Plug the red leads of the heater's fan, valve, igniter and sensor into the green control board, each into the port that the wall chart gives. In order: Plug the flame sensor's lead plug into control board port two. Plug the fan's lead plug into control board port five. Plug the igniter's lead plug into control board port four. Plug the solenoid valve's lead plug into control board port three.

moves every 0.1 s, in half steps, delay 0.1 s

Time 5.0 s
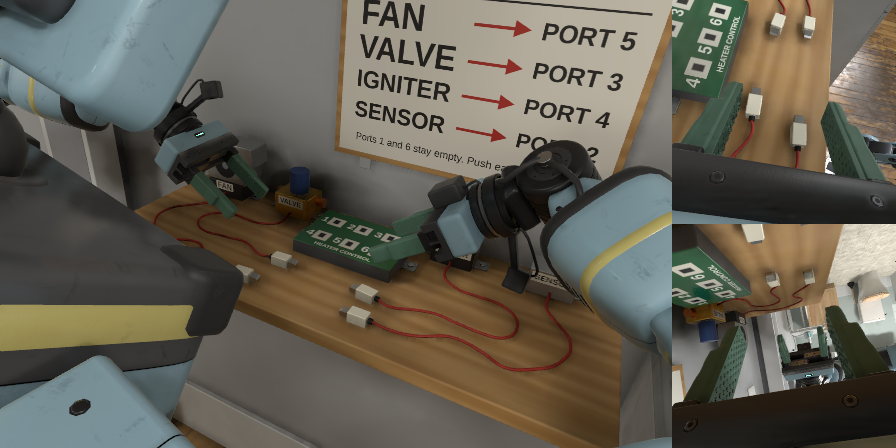C529 R520579383428557539453500412063e564553284 L474579407572558461453500412064e357546429

R467558473498500499500
R471578476
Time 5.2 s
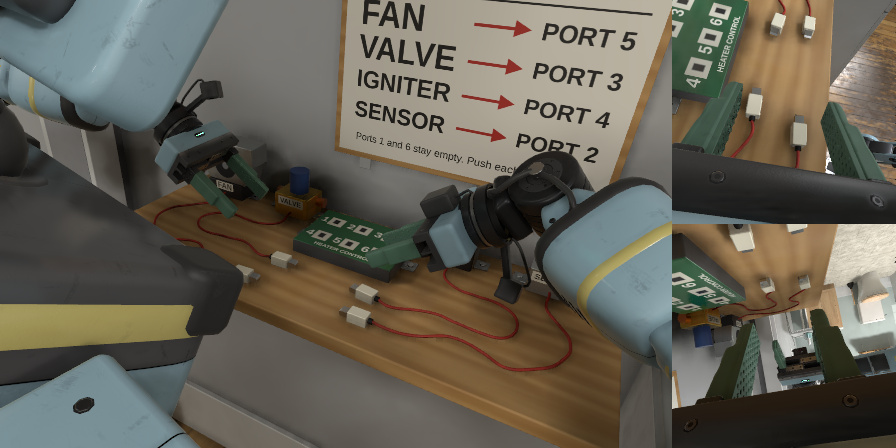C529 R517582381428557539453500412034e565554282 L474579407572558461453500412064e357546429

R480582483e501530488
R492574491e500524493
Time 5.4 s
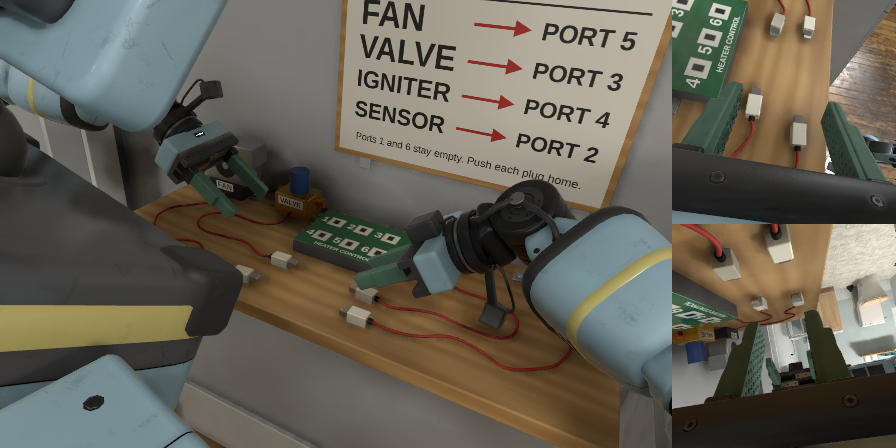C529 R513593377428558538453500412033e565559279 L474579407572558461453500412064e357546429

R497554498
R498536499
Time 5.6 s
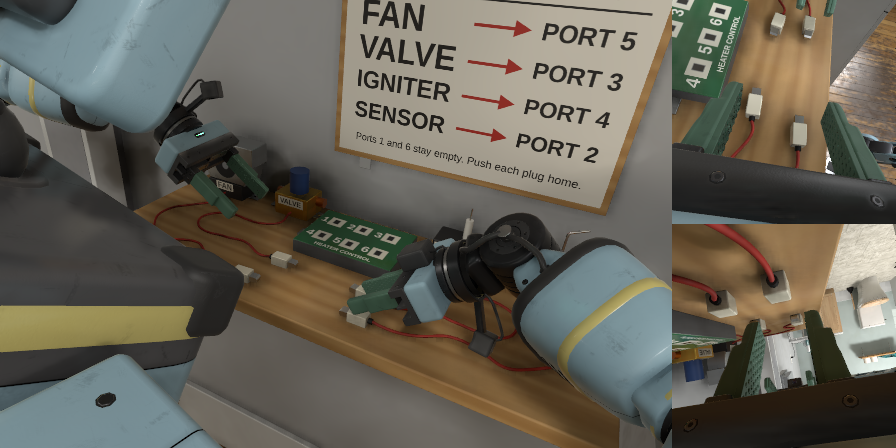C529 R513600377428558538453500412033e565562279 L474579407572558461453500412064e357546429

R500520500
hold
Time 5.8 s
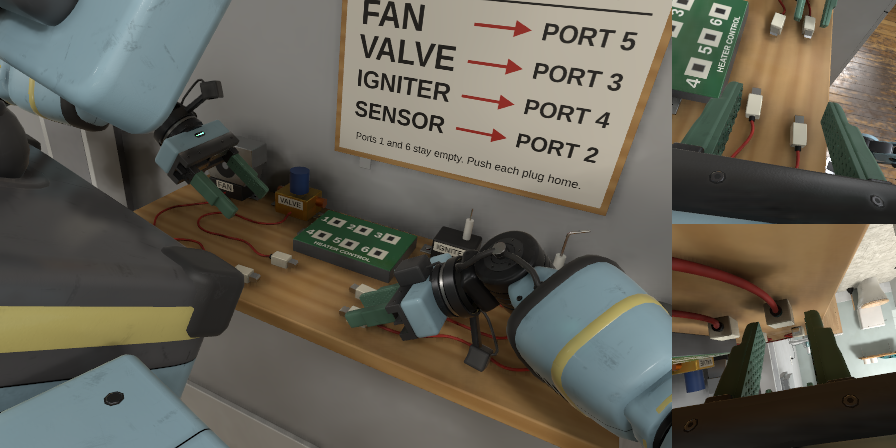C529 R512602377428558538453500412033e565563279 L474579407572558461453500412064e357546429

hold
R500500500500500500467
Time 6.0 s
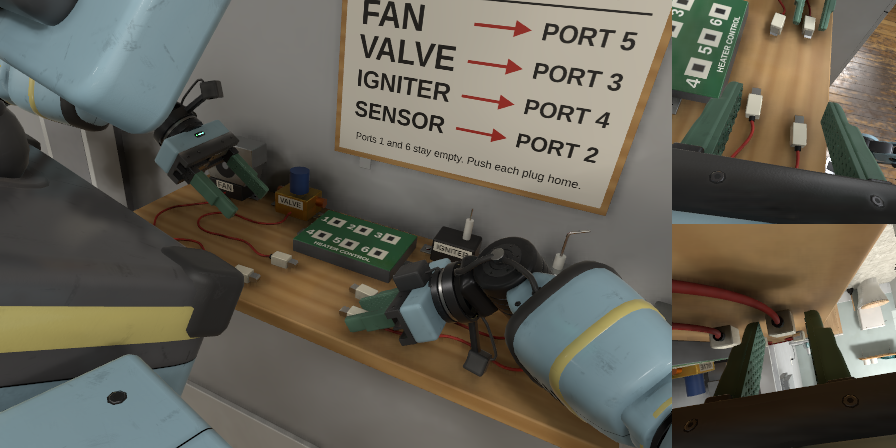C529 R512604377428558538453500412033e565563279 L474579407572558461453500412064e357546429

hold
hold
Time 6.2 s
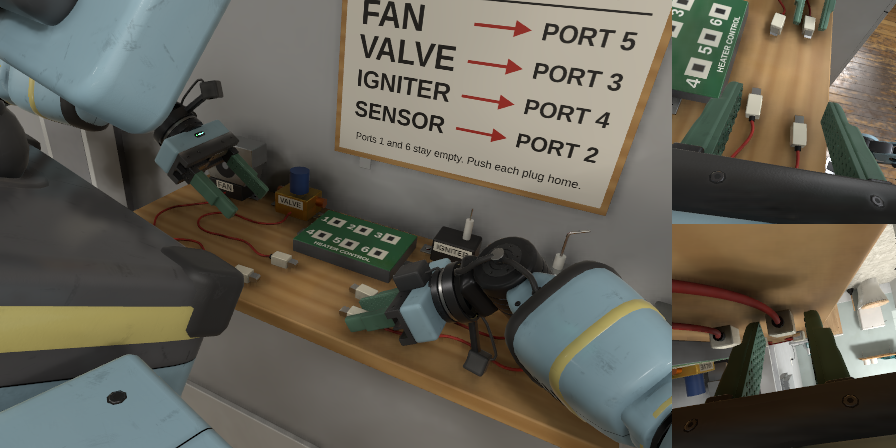C529 R512604377428558538453500412025e565563279 L474579407572558461453500412064e357546429

hold
hold
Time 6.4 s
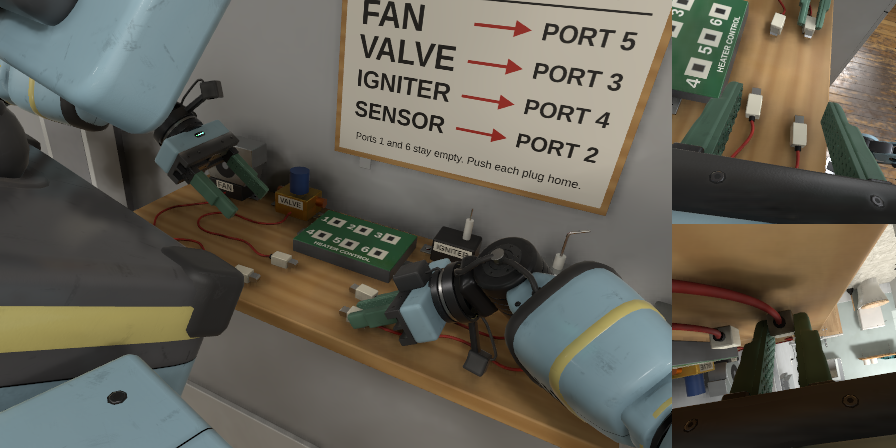C529 R512604377428558538453500412017e565563279 L474579407572558461453500412064e357546429

hold
R500474500
R500448503493504502500
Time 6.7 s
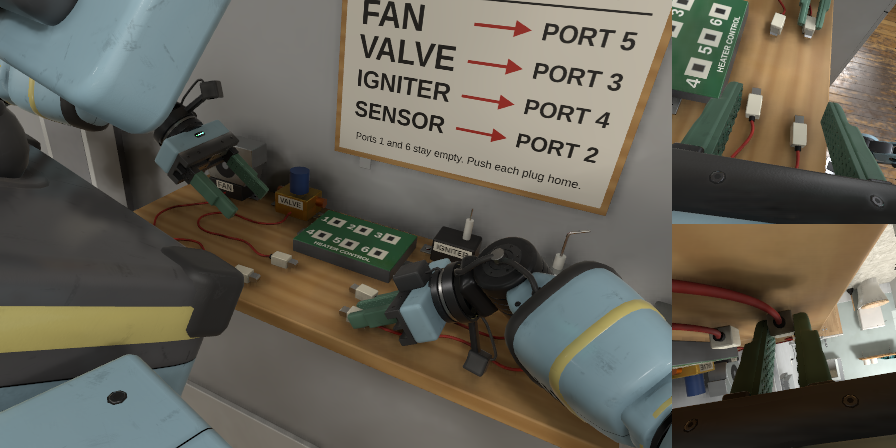C529 R512602377428558538453500412017e565562279 L474579407572558461453500412064e357546429

R501434508469524512500 L500500500
R500436517441546523500
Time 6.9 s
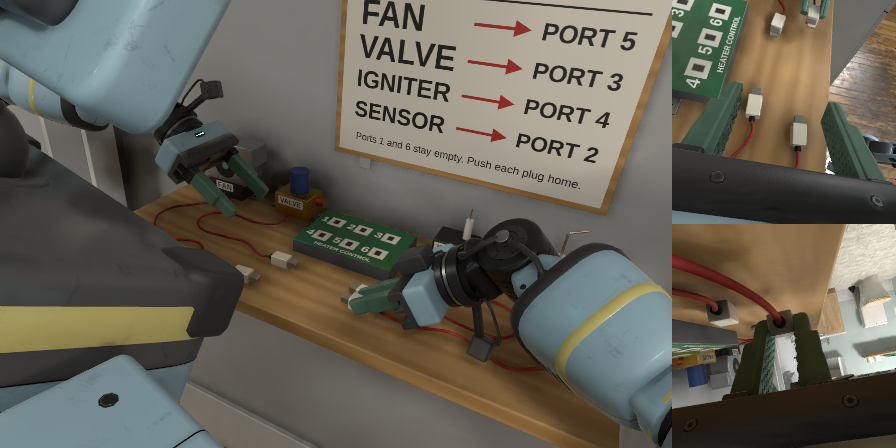C529 R513597377428558538450495414017e565561279 L474579407572558461453500412064e357546429

R501448526427558528500e493430530
R502462531425562527500e489430539
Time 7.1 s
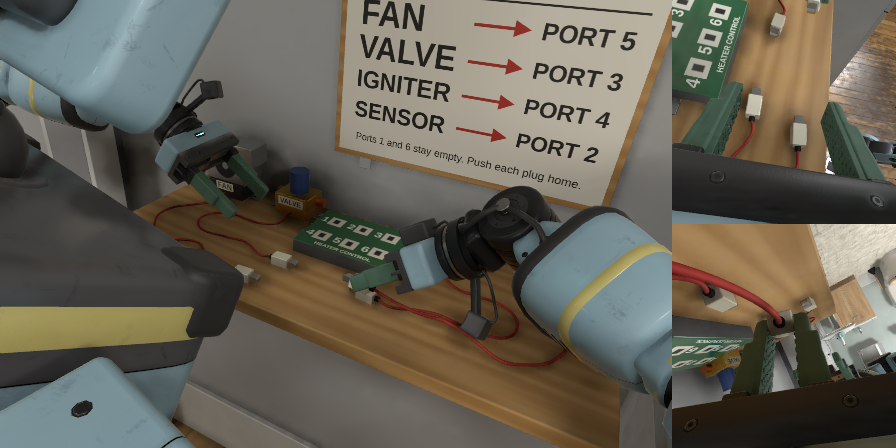C529 R513589380430562537433463436017e564551283 L474579407572558461453500412064e357546429

R503472537427564525500e482436544
R502480541428566526500e479442549
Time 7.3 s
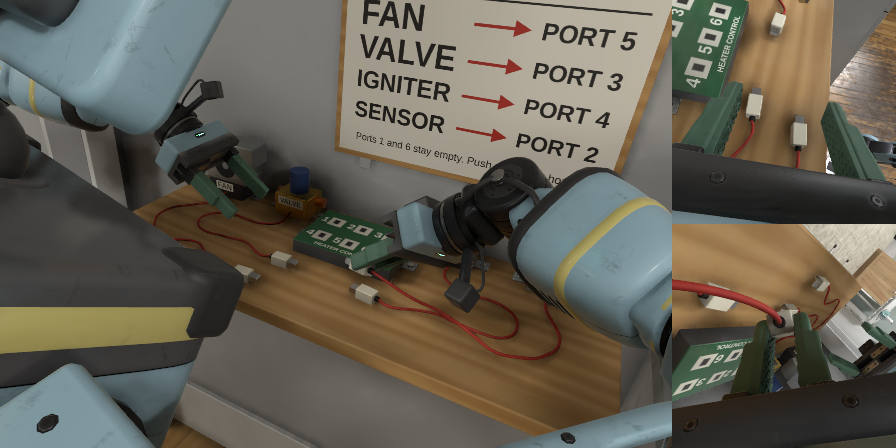C529 R513586384433565535426442466017e563544288 L474579407572558461453500412064e357546429

R503484547428568526500
R503486550429570525500
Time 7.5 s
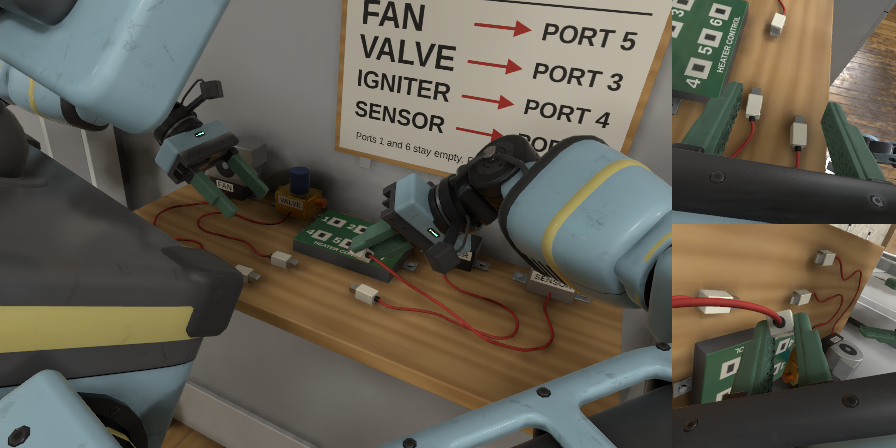C529 R513584387435567535427432493017e561541291 L474579407572558461453500412064e357546429

R502490551431572523500
R502492554433572523500
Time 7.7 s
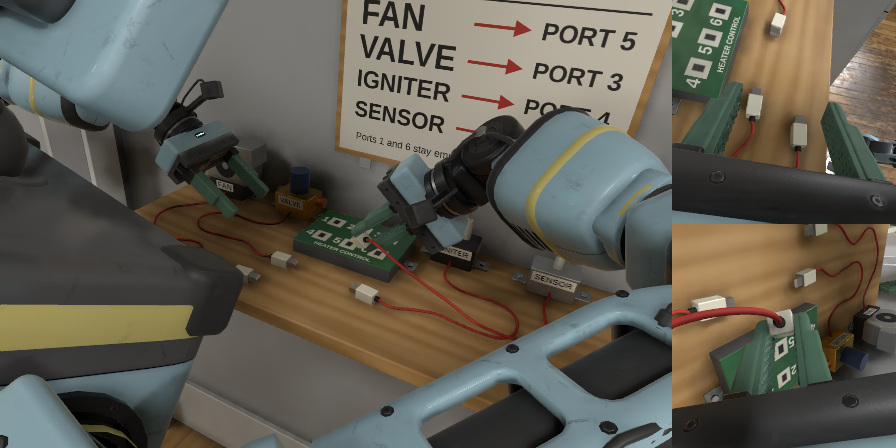C529 R514583393437570533436429530017e558535297 L474579407572558461453500412064e357546429

R506494556433574523500
R506498559433576523500
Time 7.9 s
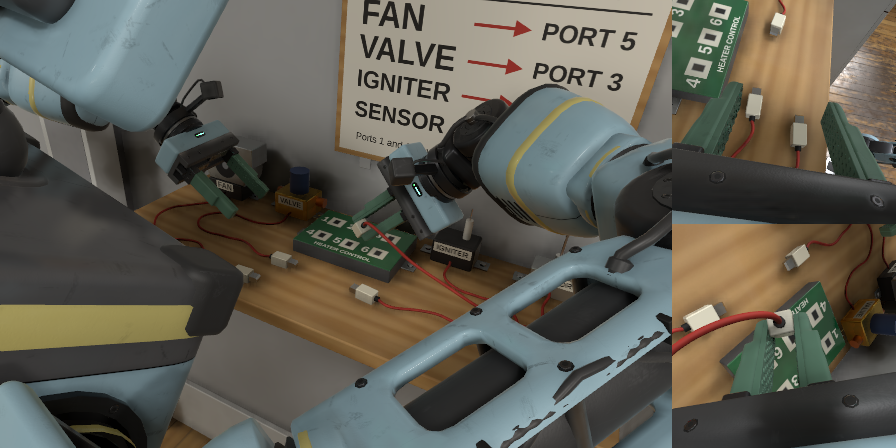C529 R514582399440573532455436562017e554531303 L474579407572558461453500412064e357546429

R505500561436576522500e442472572
R506502562439578519500
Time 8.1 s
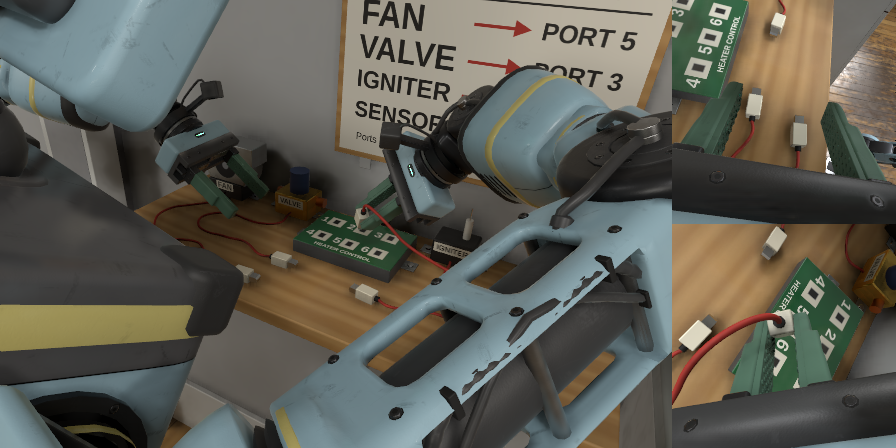C529 R515582405442576530481452585017e549527310 L474579407572558461453500412064e357546429

R508506566440580518500
R510512567444576518500e445530574
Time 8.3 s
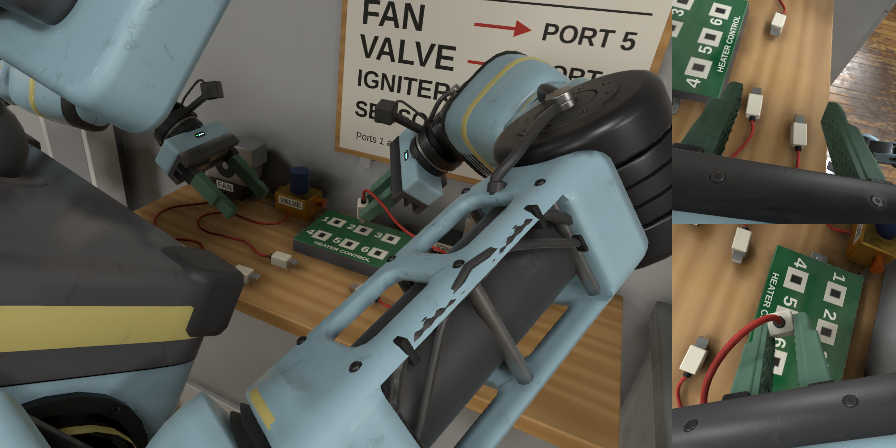C529 R516582412446579529510472596017e542525318 L474579407572558461453500412064e357546429

R512526564459558515500
R513538557474536508500
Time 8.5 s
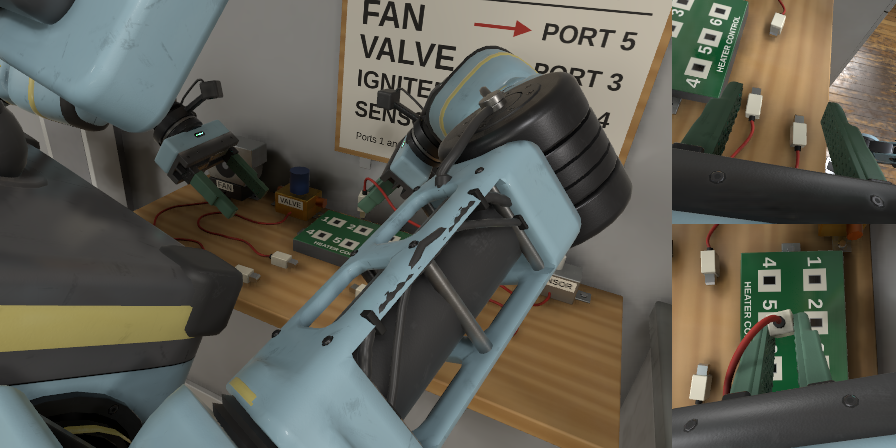C529 R517584419448581527537492593017e536528326 L474579407572558462453500412064e357546429

R508540536489516502500e472558541
R505534516
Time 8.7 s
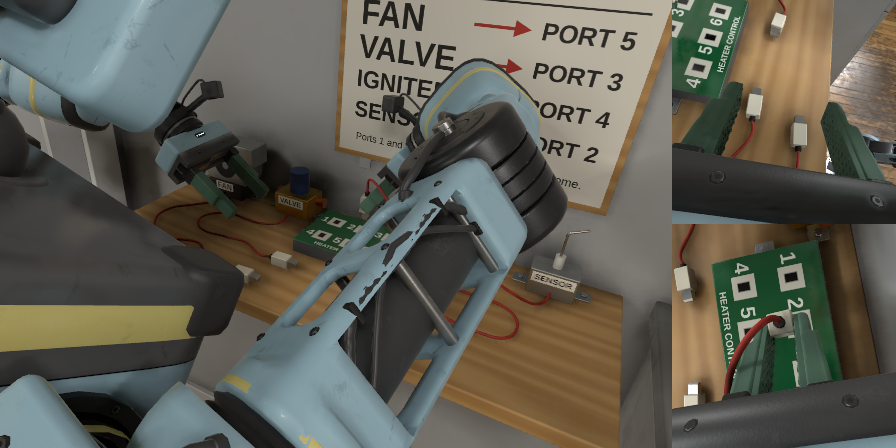C529 R518589426449582526547501589017e529538335 L474579407572558461453500412064e357546429

R505520504502502501500
hold
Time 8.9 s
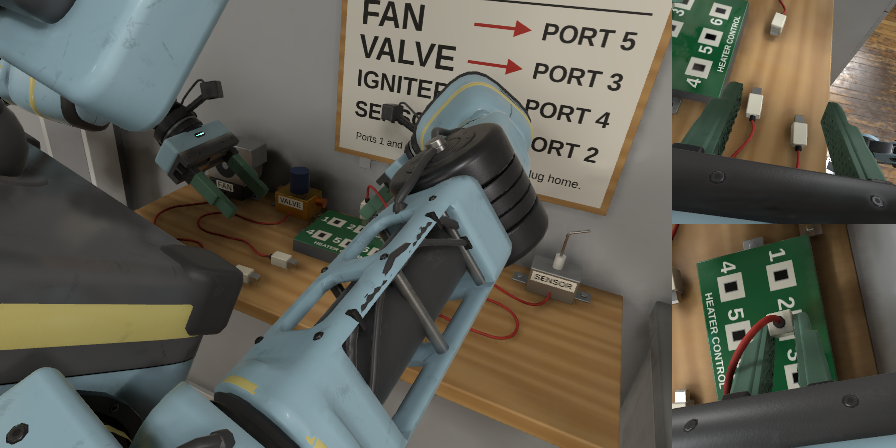C529 R518591426449582527547500588017e529539336 L474579407572558461453500412064e357546429

hold
hold
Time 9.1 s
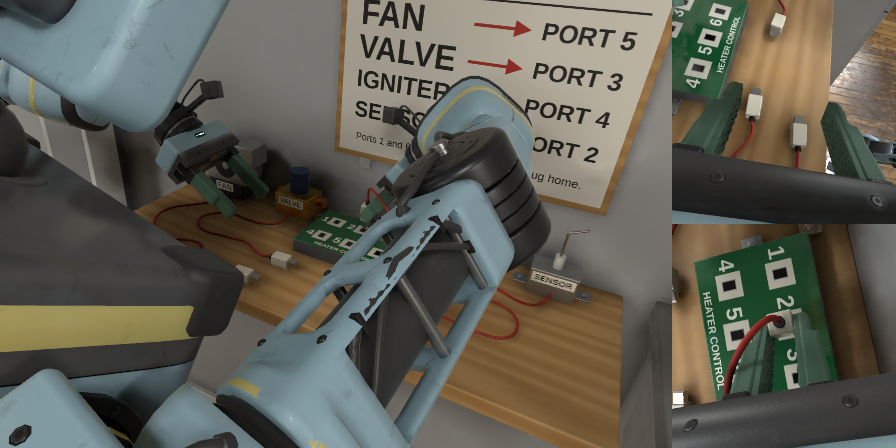C529 R518592426449582527547500588017e530540336 L474579407572558461453500412064e357546429

hold
R500506503500500497500
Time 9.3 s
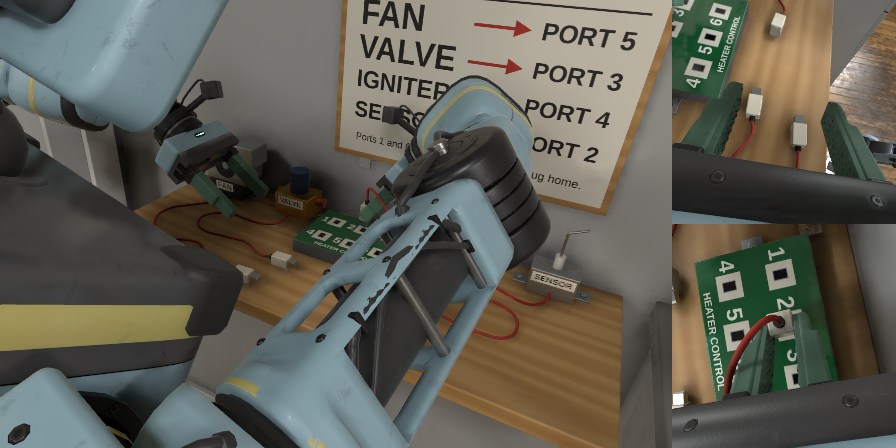C529 R518592426449582527547500588017e530540336 L474579407572558461453500412064e357546429

R502512504
R499514504500500497500
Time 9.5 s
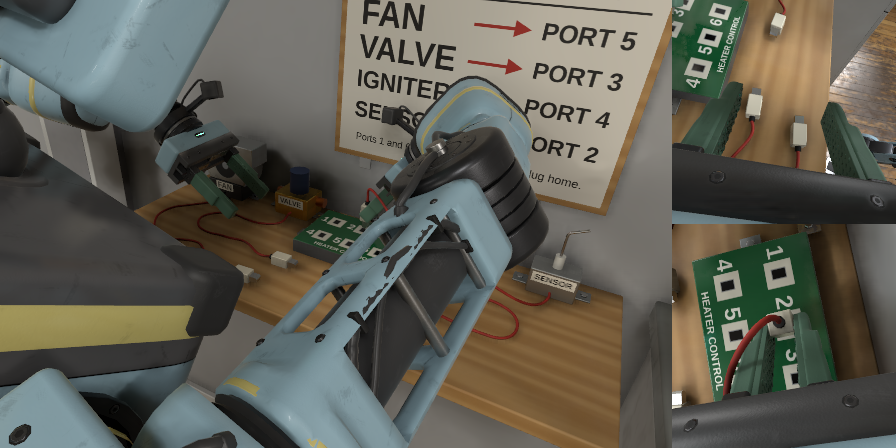C529 R518593426450582527547500588017e529540336 L474579407572558461453500412064e357546429

R498512503
R499514502
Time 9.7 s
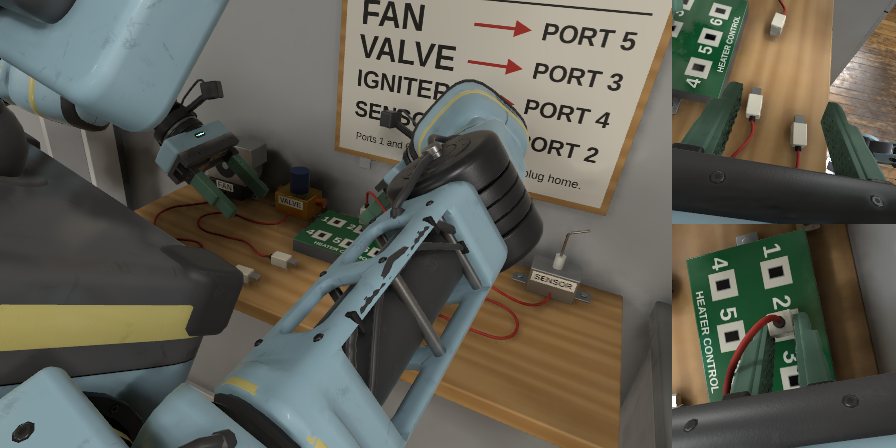C529 R518594427451583527547499588017e529541337 L474579407572558461453500412064e357546429

R500514500
R503512500
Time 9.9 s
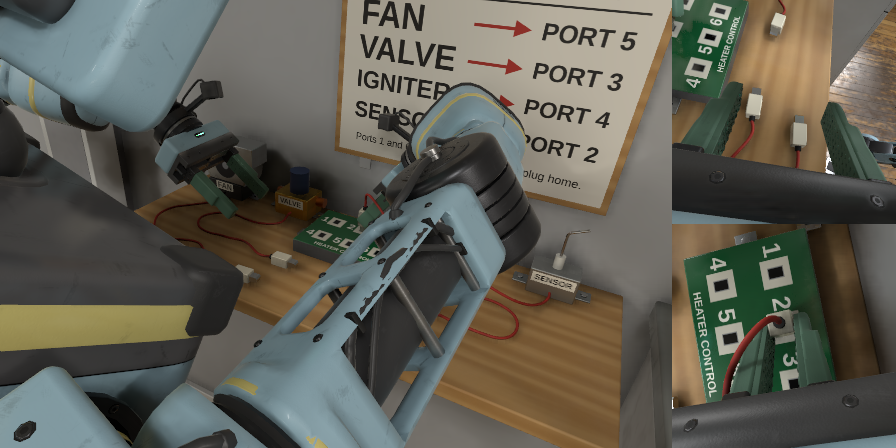C529 R518595427450583527547500588017e529541337 L474579407572558461453500412064e357546429

hold
hold
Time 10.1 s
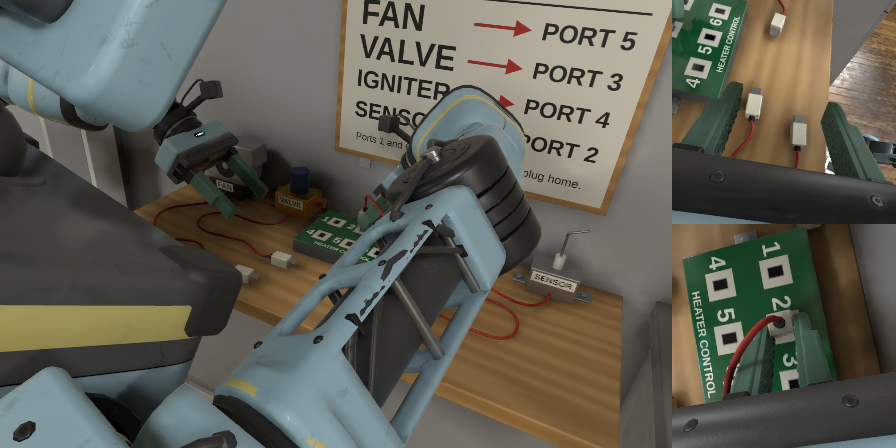C529 R518596427450582527547500588017e529542337 L474579407572558462453500412064e357546429

hold
R502512501
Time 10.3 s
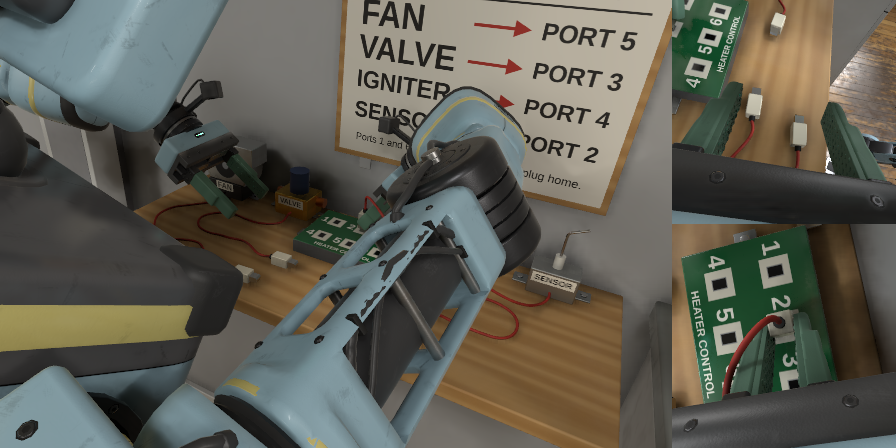C529 R518596427450582527547500588017e529542337 L474579407572558461453500412064e357546429

R502522501
R503530500
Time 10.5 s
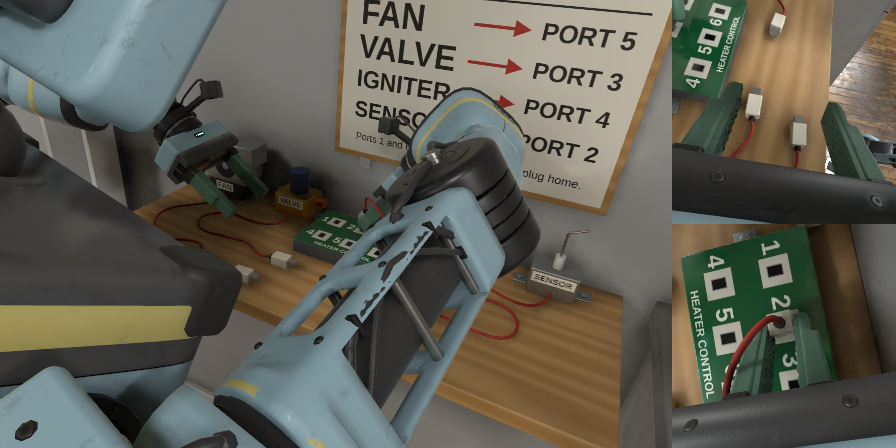C529 R518596427450582527547499588017e529542337 L474579406572558462453500412064e357546429

R503534500
R502530501
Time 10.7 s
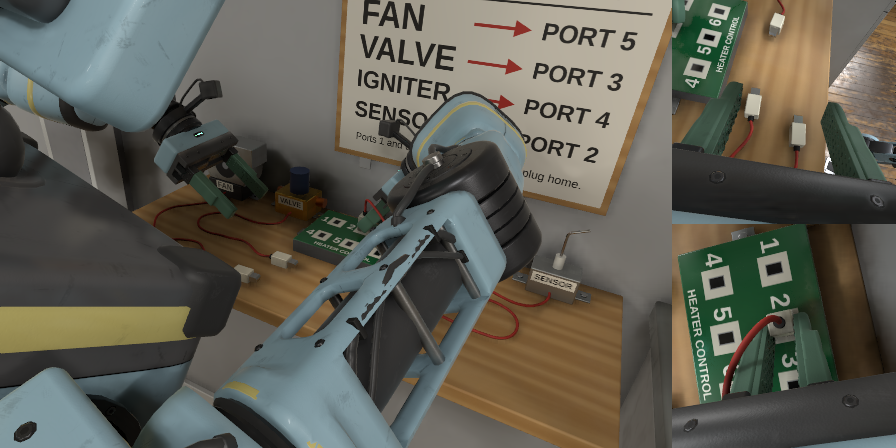C529 R518598427450582528547499588017e529543337 L474579406572558462453500412064e357546429

hold
R502518501
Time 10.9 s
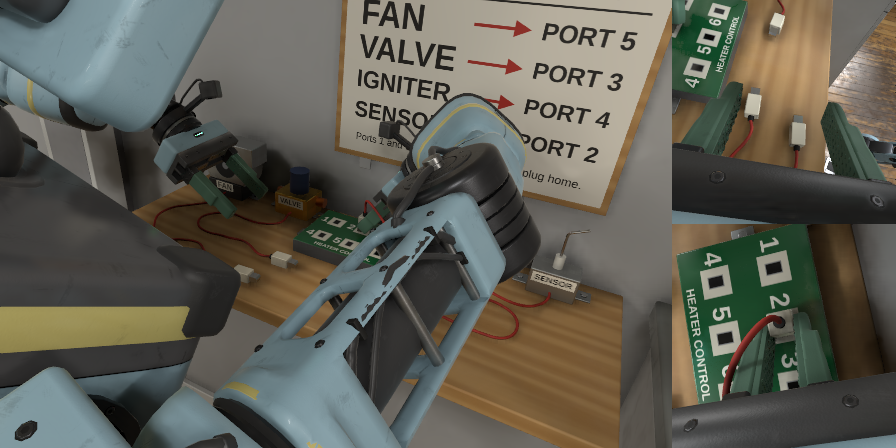C529 R518598427450582528547499588017e529543337 L474579406572558462453501412064e357546429

R502508501
R502502501
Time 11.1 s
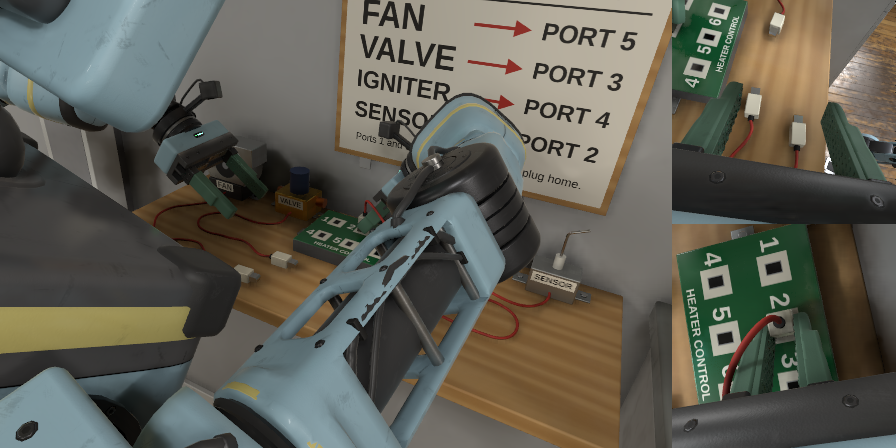C529 R518598427450582528547499588017e529543337 L474579406572558462453500412064e357546429

R502496501
hold
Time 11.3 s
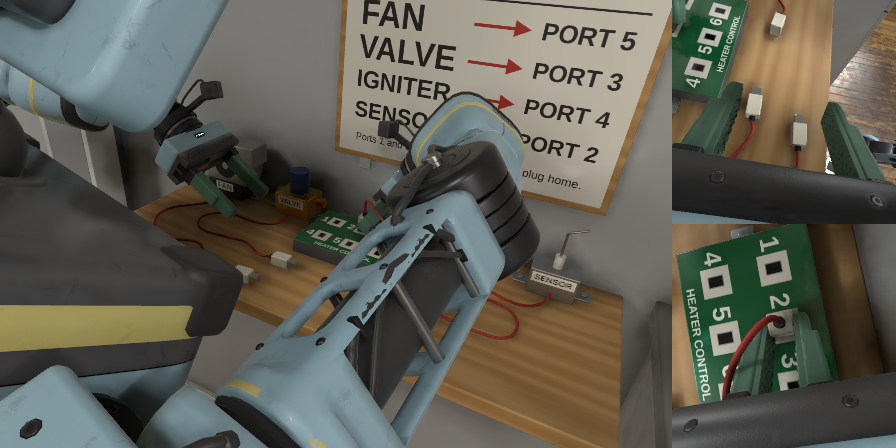C529 R518598427450582527547500588017e529543337 L474579407572558461453500412064e357546429

hold
R503496500500500500513 L500500500498500499476
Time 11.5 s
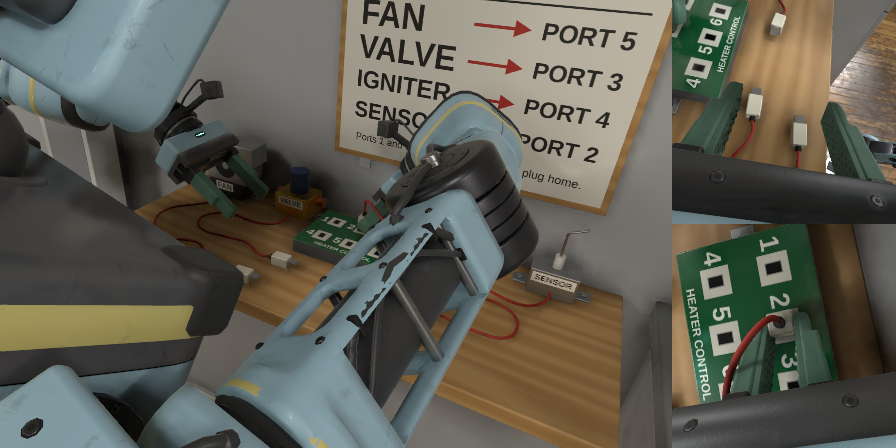C529 R518598427451583526547500588017e529543337 L474579407572558461453500412064e357546429

hold
hold
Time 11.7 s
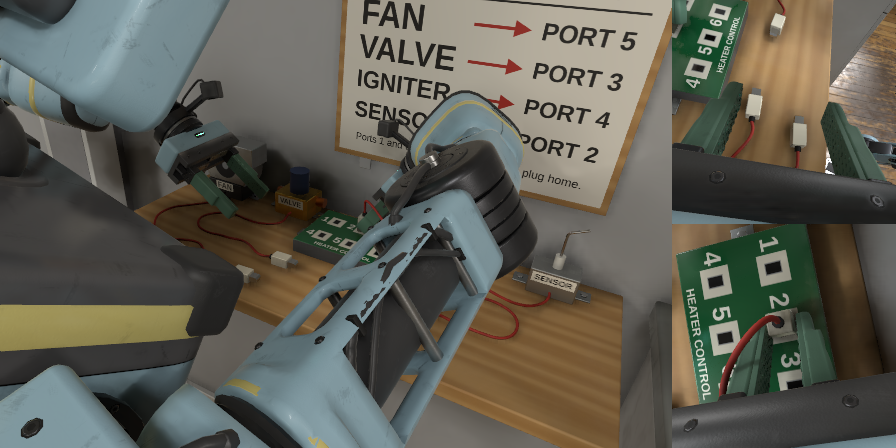C529 R518597427451583527547500588028e529543337 L474579407572557461453500412057e357546429

hold
hold
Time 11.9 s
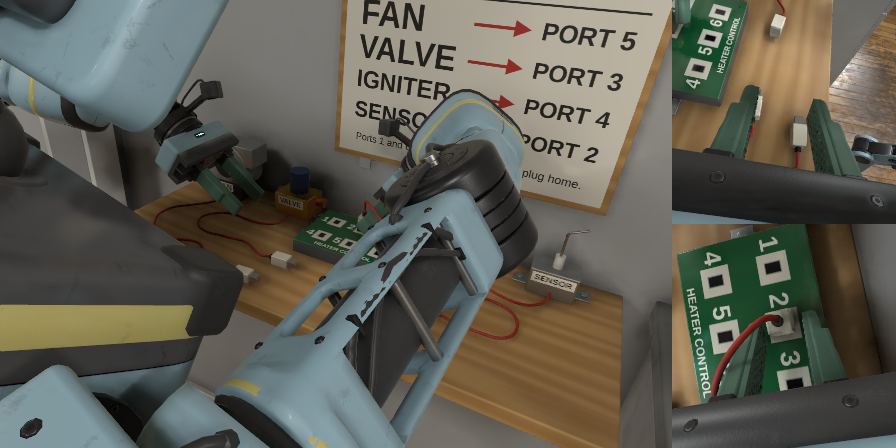C529 R518597427451583527547500588030e529543337 L474579407572557461453500412040e357546429

hold
R502494497 L500508490500500500493
R512480491 L497520473500498500500
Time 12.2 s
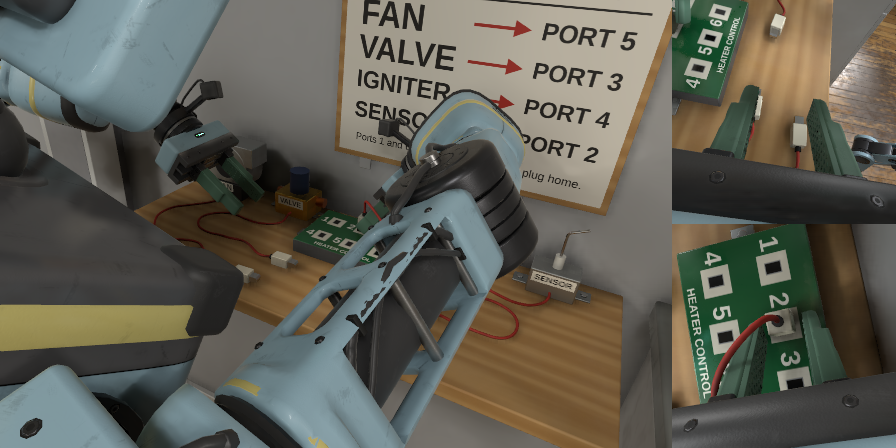C529 R518597427451583527547500588030e529543337 L474579407572557461453500412034e357546429

R523460482 L495542459500494500500
R536438472 L497566458500488500500
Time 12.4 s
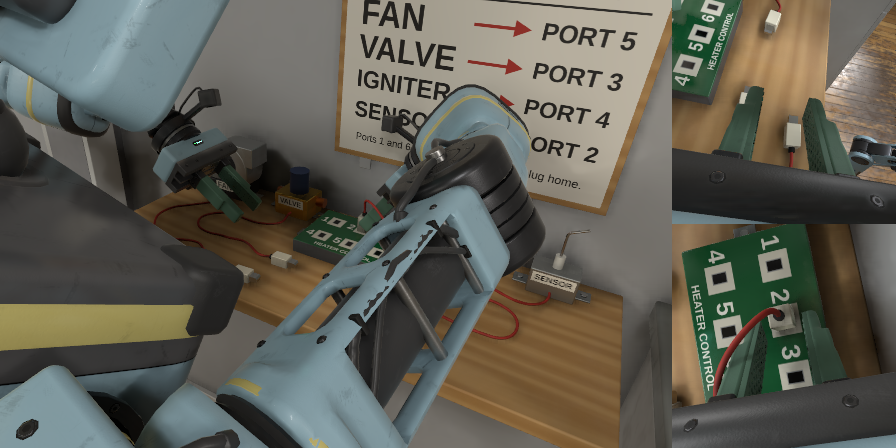C529 R521593425451583527547500588030e531540335 L474584402573557463455500411033e357547429

R539426467 L495578466500488500500e503508502
R538426469 L495574479e509510504
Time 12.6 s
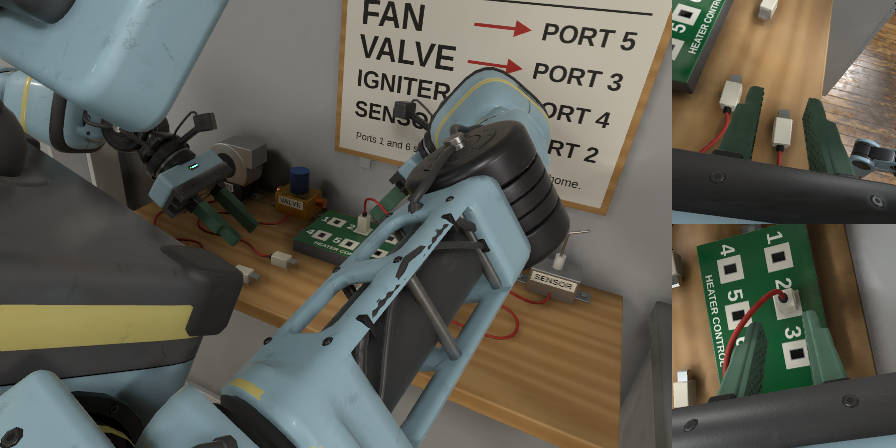C529 R525585421451583527547500588030e533535332 L473592398575557466459500409033e357548430

R531440475 L499560492498498499500e510514507
R523458482 L500546497e509512504
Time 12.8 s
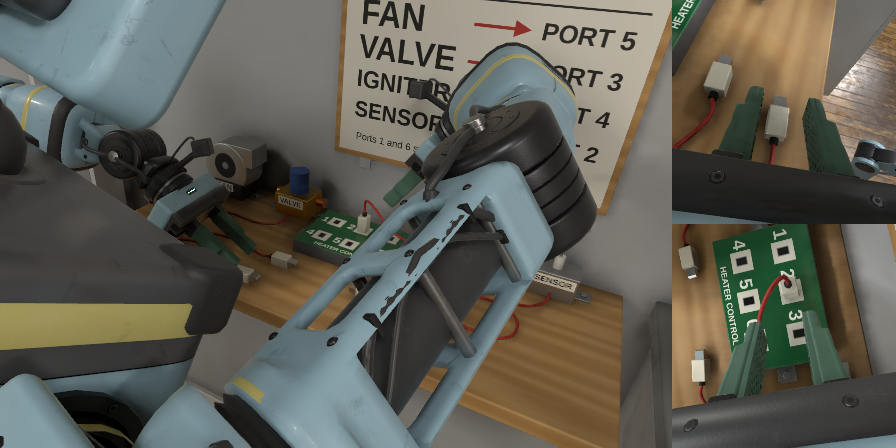C529 R528579419451583527547500588030e534533330 L473598397575557467460500409033e358549430

R514474488 L500528500
L500512500
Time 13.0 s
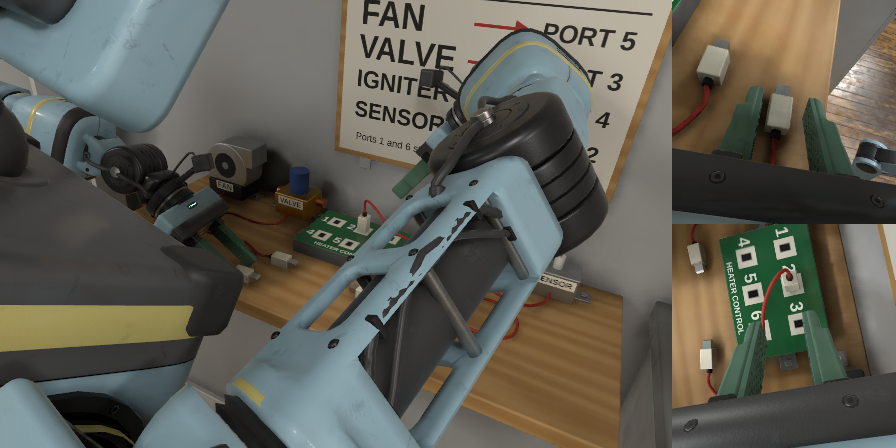C529 R530575417451583527547500588030e535530328 L473602397576556467460500408033e359550430

hold
hold
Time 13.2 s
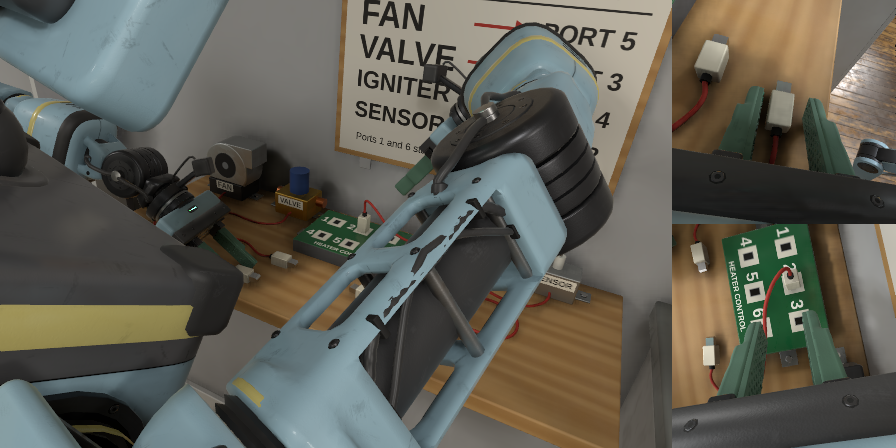C529 R530574417451583527547500588030e535530328 L473603397575557467460500408033e359550430

R502500501 L499500502502500501467
hold
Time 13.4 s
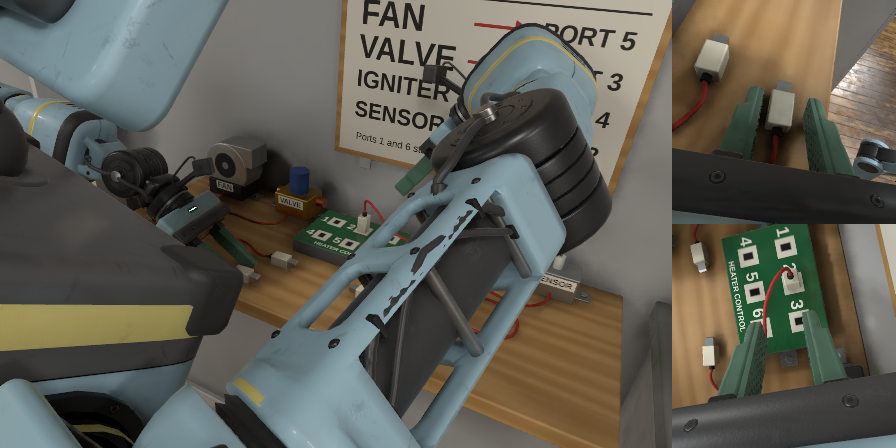C529 R530574417451583526547500588030e535530328 L473603397575557467460500408033e359550430

L500500500
hold
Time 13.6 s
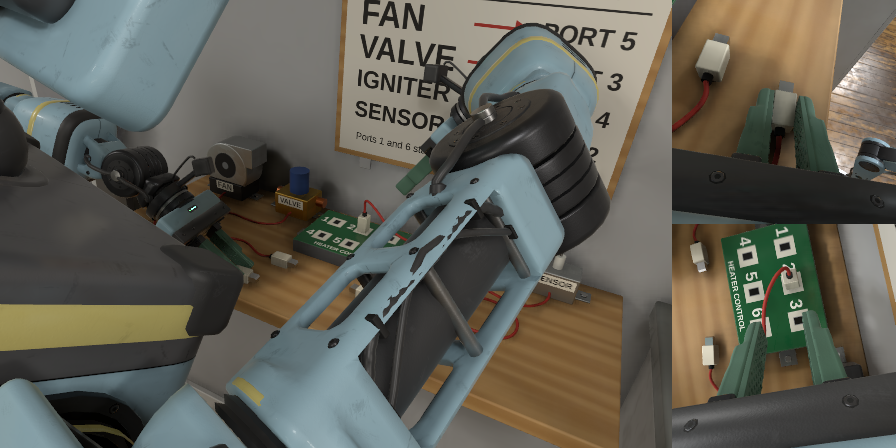C529 R531574417451583527547500588030e535531329 L473603397575557467460500408017e359550430

hold
hold
R501496496514482495514 L502474501
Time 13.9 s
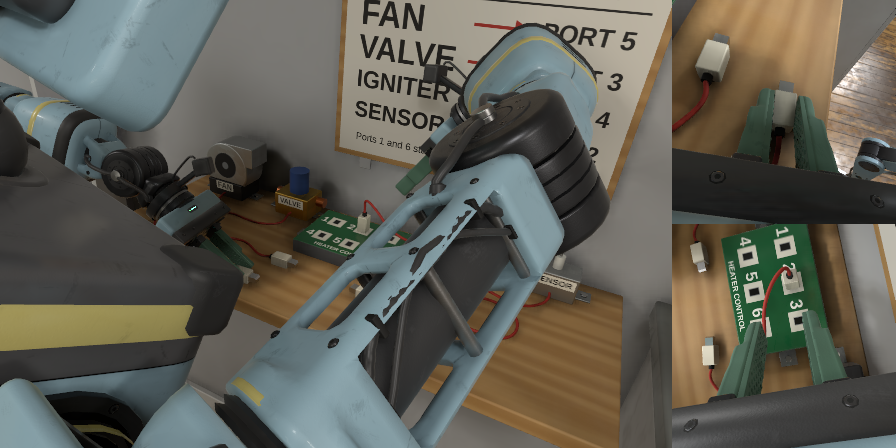C529 R531574417451583527547500588030e535531329 L473603397575557467460500408017e359550430

R502492491529462491500 L502446501495496504500
R500490483542446487500 L506424502474480515500
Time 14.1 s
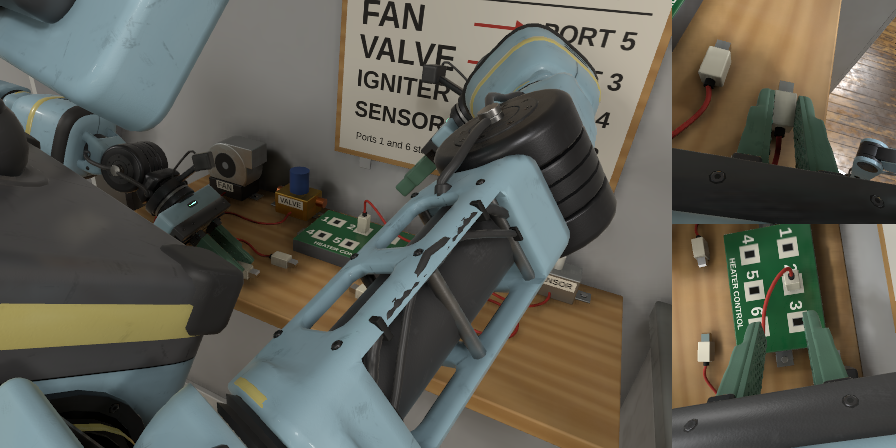C529 R531574417450582527539493592038e535530328 L473599397575557467460500408017e359550430

R493494475553434482500 L512418504450460530500
R490496470558428478500 L520428507436446540500e526442499
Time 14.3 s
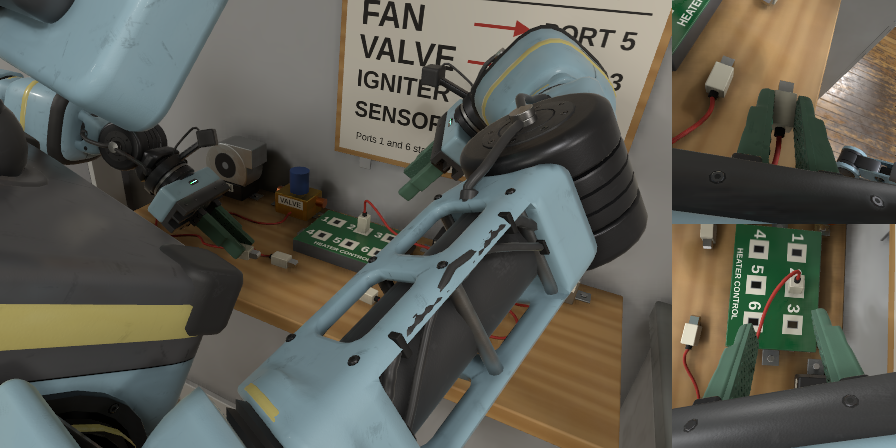C529 R530573414447579531510470595044e542529321 L474588398573560467476478405017e359545430

R488500469559428477500e541500448 L527446510431440543500e536438502
R485504469559430477500 L532462511429438545500
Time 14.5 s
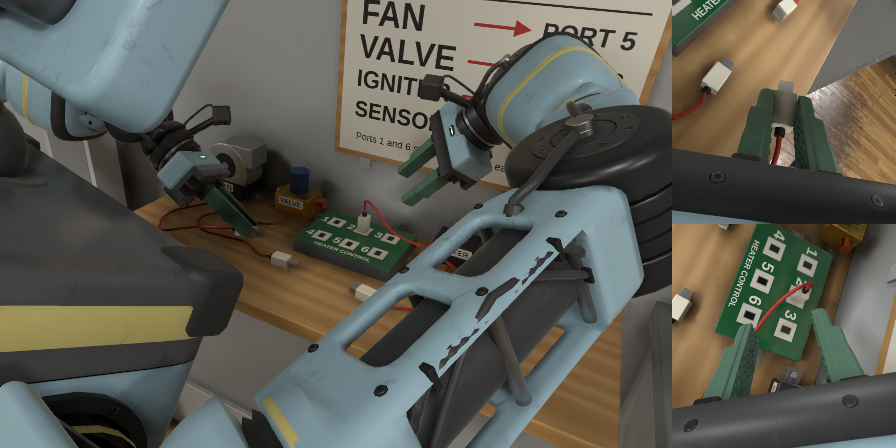C529 R529573411446578533489455589044e544530318 L476583398572562468495459409017e361541430

R485506469561430475500 L535470513431434546500e546462504
R484510468563432475500 L538476516432432544500
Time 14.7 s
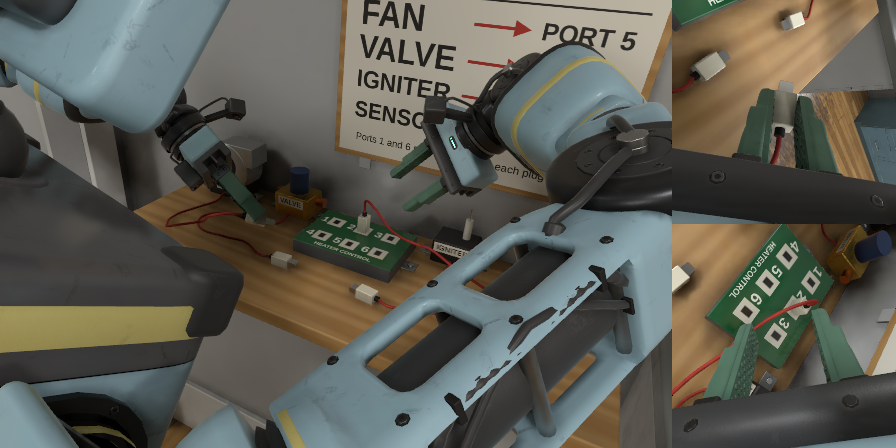C529 R527573408444575535463439570044e548530313 L480579400568566468524438425017e365535430

R482512467563432475500 L541482515435430544500e552474504
R482514467563434472500 L543486517438428544500
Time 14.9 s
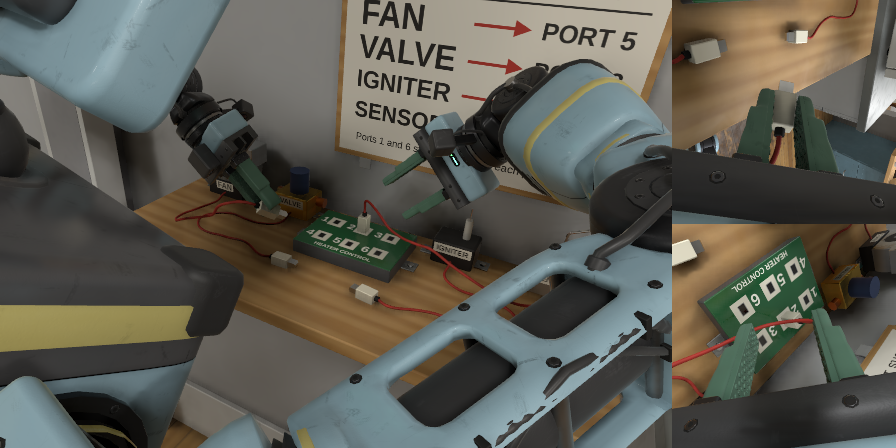C529 R526575405441572538442430542044e553533307 L484577401565569469551429452017e371532430

R482516467564436470500 L544488518438426544500
R482520467567438470500 L547490520439424542500e562476496
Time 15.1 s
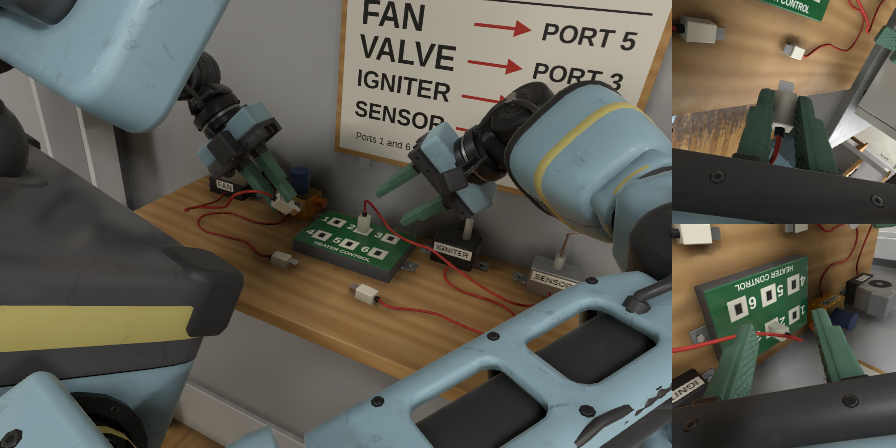C529 R524576401439569540428431509044e556537302 L489575403562572470572432485017e377529430

R484524468568440468500 L549496521442424542500e562476494
R483528470567442467500 L549502524445422541500
